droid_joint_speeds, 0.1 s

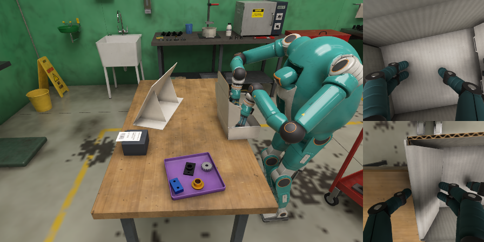R joints 64 41 -64 114 63 -92 -13, 385 -83 840, 9 2 -100, -6 100 1, 54, tips 0 -34 146, 12 38 147, -12 36 146. L joints 49 32 -55 118 37 -101 156, 387 67 821, 30 -1 -95, -19 -98 -4, 60, tips 0 39 145, 12 -38 147, -12 -38 146. Torso joints 483. Base. Camera 711 1049 1495, -1 -84 -54, -100 2 -2

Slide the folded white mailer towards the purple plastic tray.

[-0.09, 0.06, -0.03, -0.03, -0.07, 0.10, -0.08, 0.60, 0.000, 0.013, 0.000, 0.000, 0.000, 0.000, 0.000, 0.000, 0.000, 0.00, 0.00, 0.00, 0.00, 0.00, 0.00, 0.00, 0.49, 0.000, 0.000, 0.000, 0.000, 0.000, 0.000, 0.000, 0.000, 0.000, 0.000, 0.000, 0.000, 0.00]
